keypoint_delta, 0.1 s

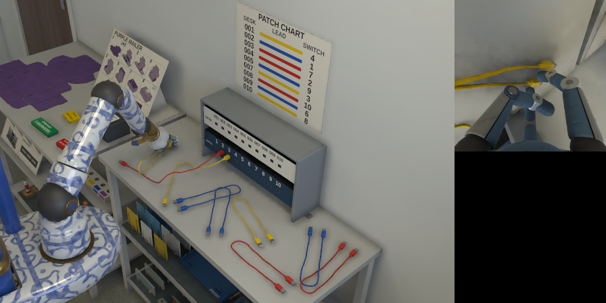R -232 1278 1773, 29 76 59, 32 -65 69, 31, tips 0 28 102, 19 10 147, -18 10 146. Base. Camera 1291, 0 59 80, 100 0 0

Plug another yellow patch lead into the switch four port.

R501500500501498503498504497t500500500i496498500m503499500 B500500500
